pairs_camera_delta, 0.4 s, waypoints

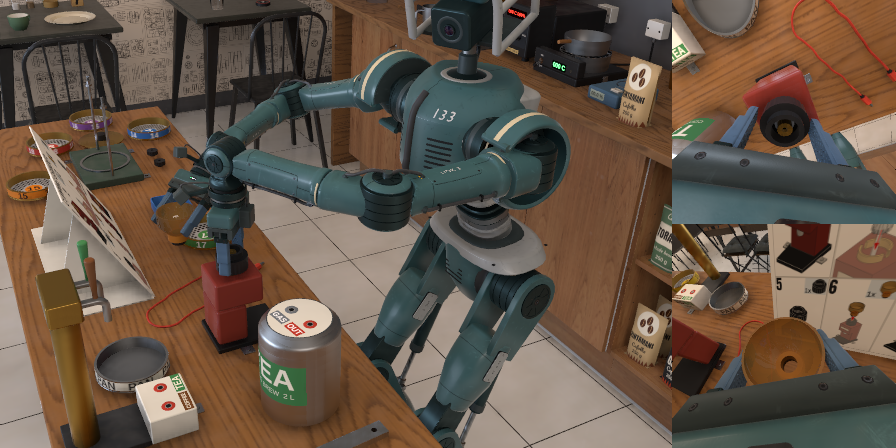R -355 0 1649, -49 82 -29, -80 -29 53, 82. L -197 64 1443, -2 87 49, 19 -48 86, 70. Base. Camera 934, 1 -87 -49

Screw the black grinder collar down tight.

R: position x=+0 y=+0 z=+0 grip=-8 | L: position x=+0 y=-1 z=+1 rotation rx=+0.9 ry=-45.6 rz=-25.5 | base forward=+0 left=+0 turn_left=+0.0
